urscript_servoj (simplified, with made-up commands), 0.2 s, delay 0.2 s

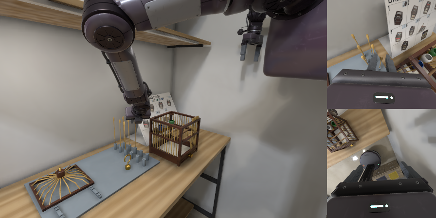R joints -17 139 23 111 -68 41 138, 439 -313 528, 0 0 -100, 0 -100 0, 110. L joints 66 55 -109 87 1 -21 91, 627 266 201, 75 -16 -64, -22 -98 -1, 24. Torso joints 945. Base. Camera -112 544 487, 83 -50 -27, -51 -86 4
right: servoj([-0.2967, 2.4205, 0.4074, 1.9434, -1.1857, 0.7233, 2.4023])
right: rq_move(0)
left: servoj([1.1512, 0.9639, -1.8948, 1.5185, 0.0135, -0.3695, 1.5952])
left: rq_move(200)
set_torso([0.945])
set_base([0.000, 0.000, 0.0000])

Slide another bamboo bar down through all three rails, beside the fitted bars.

left: servoj([1.1519, 0.9642, -1.8942, 1.5184, 0.0124, -0.3692, 1.5958])
left: rq_move(239)
